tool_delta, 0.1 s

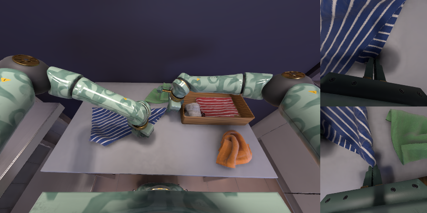R 47 494 362, -24 97 8, 2 -8 100, 2. L -92 523 227, -7 100 4, 86 8 -50, 5. Base. Head 0 52. Camera 1337, 0 79 62, 100 0 0

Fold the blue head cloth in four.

R503497495500500500498 L499495493500500500502 B500500500 E501500
